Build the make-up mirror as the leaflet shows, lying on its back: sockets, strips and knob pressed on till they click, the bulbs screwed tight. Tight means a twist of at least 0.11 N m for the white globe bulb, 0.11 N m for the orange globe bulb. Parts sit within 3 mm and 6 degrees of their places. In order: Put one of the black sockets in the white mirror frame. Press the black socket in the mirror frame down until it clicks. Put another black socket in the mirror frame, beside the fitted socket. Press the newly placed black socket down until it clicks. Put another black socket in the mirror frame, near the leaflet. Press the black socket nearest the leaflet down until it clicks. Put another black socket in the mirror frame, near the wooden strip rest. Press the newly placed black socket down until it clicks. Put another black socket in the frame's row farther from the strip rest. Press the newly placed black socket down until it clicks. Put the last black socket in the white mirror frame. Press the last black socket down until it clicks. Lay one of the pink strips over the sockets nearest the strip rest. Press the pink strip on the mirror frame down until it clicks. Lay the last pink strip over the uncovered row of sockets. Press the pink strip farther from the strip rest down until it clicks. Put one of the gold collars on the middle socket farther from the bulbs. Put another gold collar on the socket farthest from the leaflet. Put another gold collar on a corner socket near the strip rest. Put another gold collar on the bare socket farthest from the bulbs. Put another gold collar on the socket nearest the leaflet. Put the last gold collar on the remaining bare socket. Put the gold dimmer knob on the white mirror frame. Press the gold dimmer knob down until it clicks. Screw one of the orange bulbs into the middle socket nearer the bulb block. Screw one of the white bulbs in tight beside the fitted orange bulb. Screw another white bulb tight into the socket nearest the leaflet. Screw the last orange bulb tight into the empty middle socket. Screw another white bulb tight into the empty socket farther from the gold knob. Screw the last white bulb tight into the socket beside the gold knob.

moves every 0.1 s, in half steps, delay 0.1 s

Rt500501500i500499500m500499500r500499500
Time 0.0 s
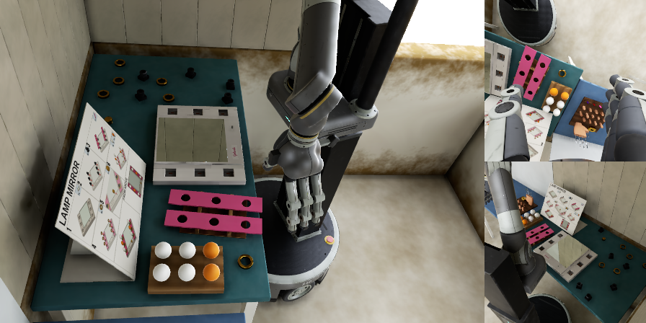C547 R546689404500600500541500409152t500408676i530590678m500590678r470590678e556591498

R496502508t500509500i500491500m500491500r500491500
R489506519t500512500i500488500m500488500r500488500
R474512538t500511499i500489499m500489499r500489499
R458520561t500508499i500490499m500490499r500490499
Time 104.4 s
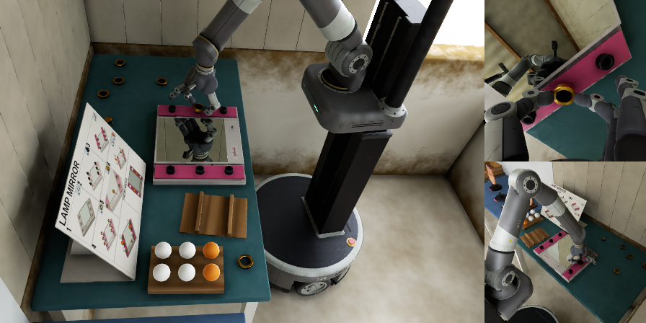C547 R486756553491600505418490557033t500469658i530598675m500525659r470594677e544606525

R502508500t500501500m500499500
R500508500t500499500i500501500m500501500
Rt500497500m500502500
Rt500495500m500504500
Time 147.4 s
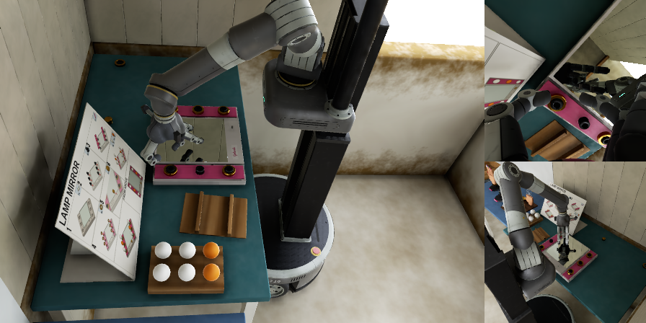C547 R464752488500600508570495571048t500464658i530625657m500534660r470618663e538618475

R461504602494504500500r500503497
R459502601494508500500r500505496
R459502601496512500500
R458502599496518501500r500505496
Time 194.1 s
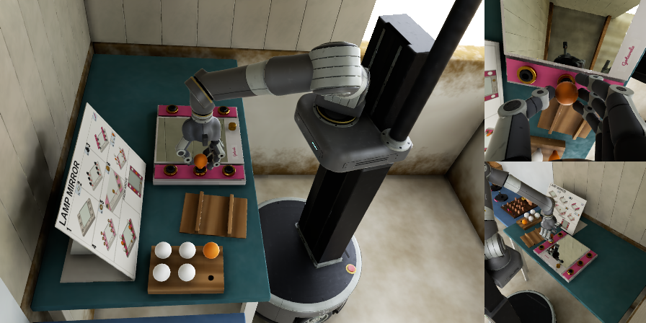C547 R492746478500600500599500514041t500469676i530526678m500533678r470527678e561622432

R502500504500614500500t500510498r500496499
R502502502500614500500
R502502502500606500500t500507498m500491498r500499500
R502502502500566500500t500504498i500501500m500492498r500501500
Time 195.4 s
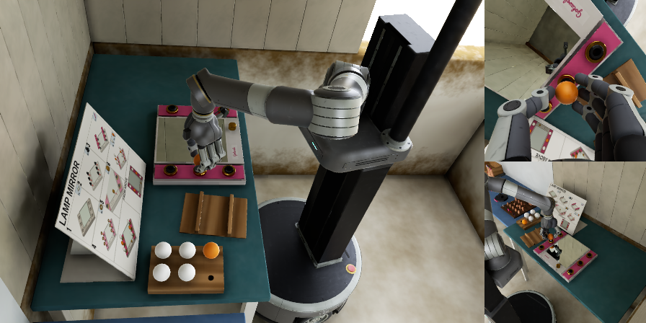C547 R493745478500600500574501433043t500468676i530525677m500535679r470526677e563638420

R500498498500390500500t500495500i500507501m500502500r500506501
R502500496500388500500t500497500m500498500r500505501
R502500498500388500500i500504501m500497500r500504501
R500500498500390500500
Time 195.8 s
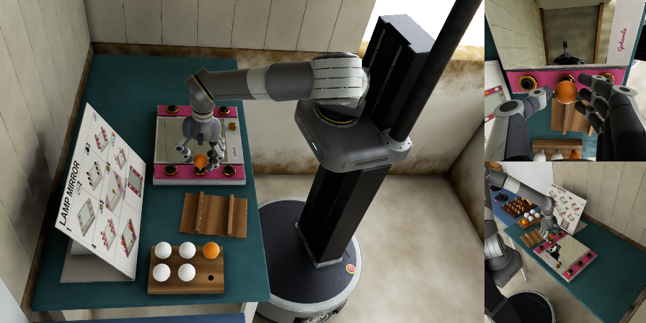C547 R493745478500600500599500512050t500464676i530532678m500537679r470532678e561624430

R500500498500390500500i500502500
R502498498500390500500i500501500r500501500
R502498500500390500500
R502500500500388500500
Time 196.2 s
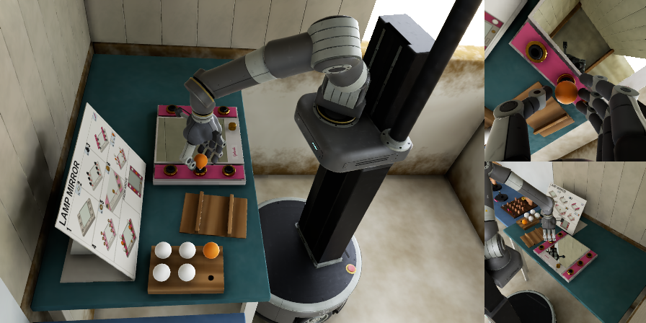C547 R493745477500600500556500583048t500464676i530534678m500535679r470534678e559612443

R502500500500390500500
R502498500500390500500
R504498500500390500500
R502500502500390500500
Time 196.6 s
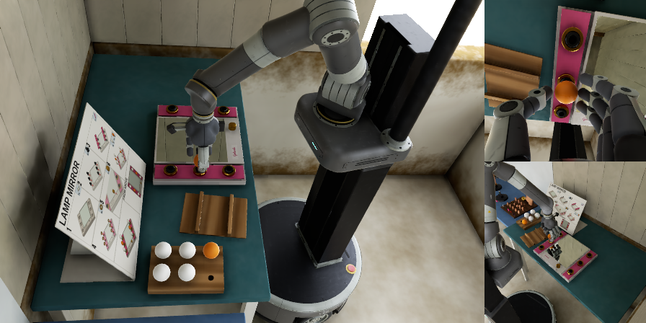C547 R493745477500600500473500596048t500464676i530534678m500535679r470534678e557603456

R502500502500390498500
R502500502500390498500
R500500502498388500500
R500500502498388500500e491488538
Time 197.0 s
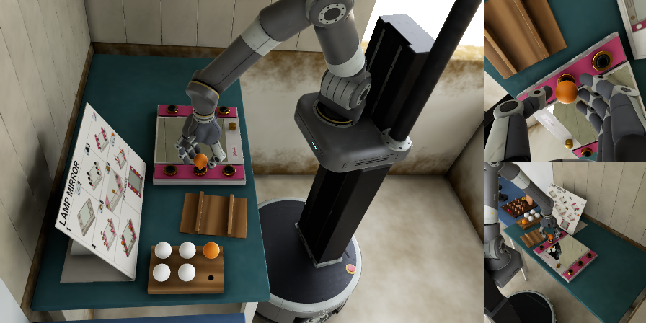C547 R494745478500600501409500542048t500464676i530534678m500535679r470534678e554599468

R500500504500390500500
R500500502500390500500
R500498502500390500500
R498498502500390500500
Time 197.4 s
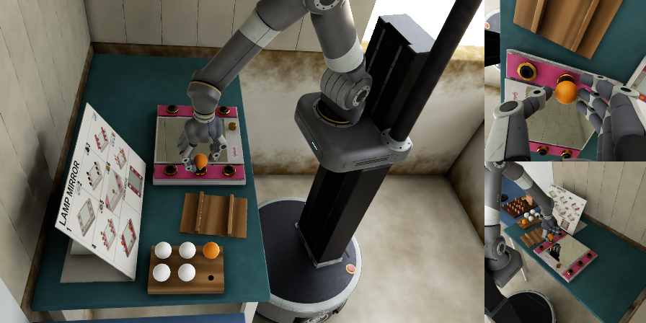C547 R494745478500600500410500457048t500464676i530534678m500535679r470534678e552597477

R498500502500390500500
R498500502500390500500
R498500502500390500500
R498500500500390500500
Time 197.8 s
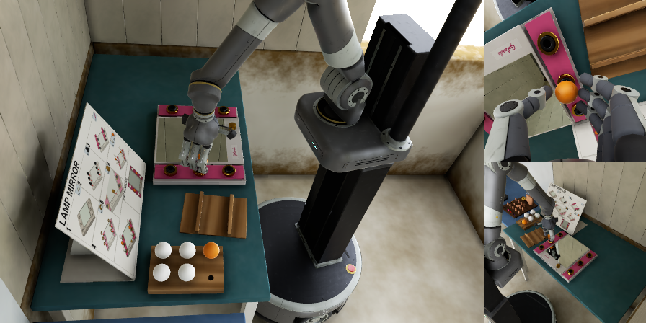C547 R493745478500600500474500404048t500464676i530534678m500535679r470534678e550595485

R498500500500388500500
R498500500500388500500e493500522
R498500498500390500500t500505500i500496500m500495500r500496500
R500500498500390500500i500495500m500499500r500495500
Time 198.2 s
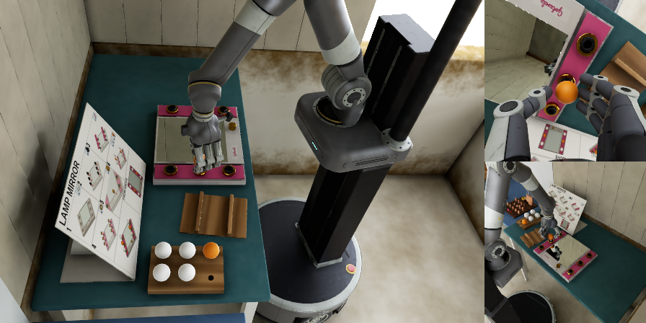C547 R493745479500600500557500418048t500464676i530534678m500535679r470534678e549595492

R498500500500398500500t500505500i500495500r500495500
R498500500500434500500t500502499i500499500m500497499r500500499
R500500500500482500500t500508497i500497499m500493498r500498499
R502500500500542500500t500515495i500494498m500489497r500494498
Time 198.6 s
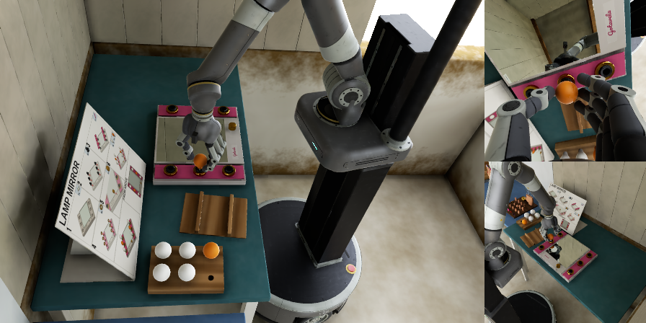C547 R492745478500600500597500475043t500468676i530530678m500534679r470530678e547596497

R502500502500590500500t500518494i500491497m500487497r500491498
R502500502500610500500m500487497
R504500500500614500500t500516495i500494499m500484497r500494499
R504500498500612500500t500512497i500498500m500486497r500498500
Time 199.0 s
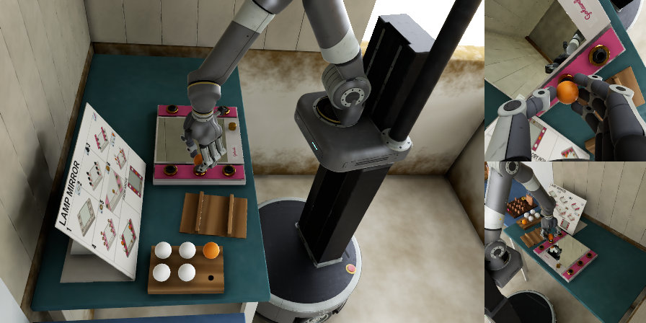C547 R493745479500600500569500427038t500473674i530522676m500534678r470523676e548595493

R502500498500612500500t500507498i500501501m500488498r500501501
R502502498500612500500t500504499i500504501m500489498r500504501e509502460
R502502498500612500500t500502500i500505502m500490499r500505502
R502502498500612500500t500500501i500505501m500491498
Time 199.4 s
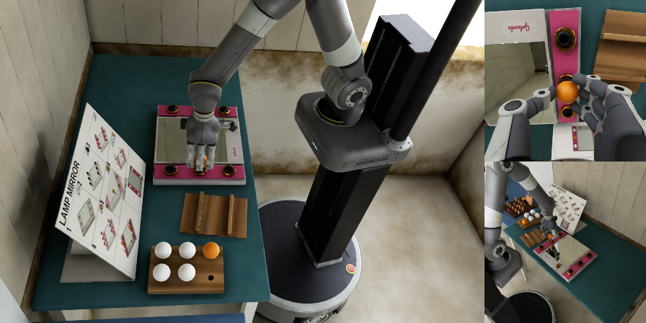C547 R493745479500600500488500401038t500473674i530521676m500535679r470522676e550595486

R500502498500612500500i500504501r500503501
R500502500500612500500t500500501m500493498r500503500
R500502500500612500500i500502501m500494499
R500504500500612500500r500502500
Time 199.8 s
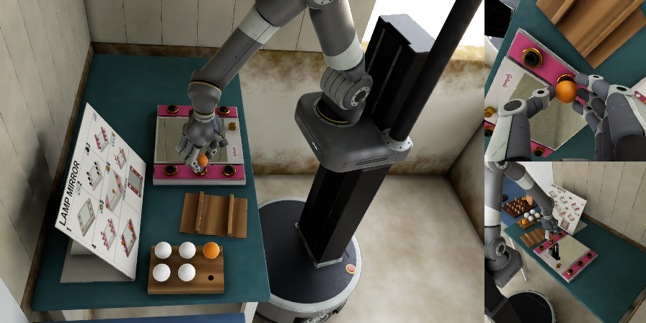C547 R494745478500600500416500445039t500471676i530526677m500533679r470526678e552596478

R500504498500612500500t500501499e508512454
R500502498500614500500t500501499i500501500m500495499
R500502498500612500500
R500502500500612500500
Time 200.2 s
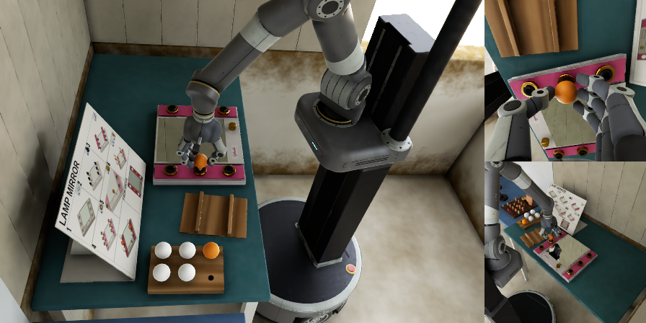C547 R493745478500600500404500529040t500469676i530528678m500533679r470528677e554599469

R500502500500612500500t500504499i500499500m500494499r500499500
R500502498500612500500t500507499i500497500m500493499r500498500e510524442
R500502498500612500500t500508498i500497499m500492499r500497500
R500502498500612500500t500507498
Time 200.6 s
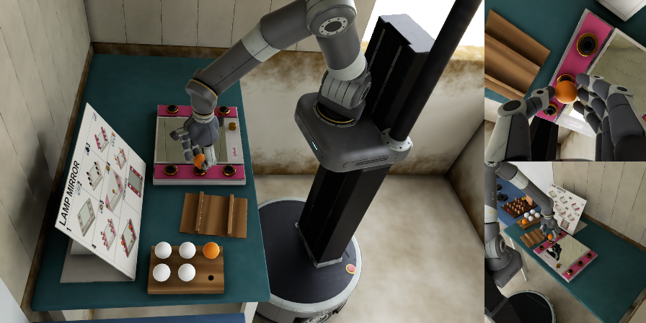C547 R493746477500600500461500592039t500470676i530527678m500532679r470527677e556603458

R498502500500612500500t500504499i500500499m500493499r500499500
R498502500500612500500t500502499i500501500r500501500
R500502500500612500500t500501500i500502501m500494499r500502501
R500504502500612498500
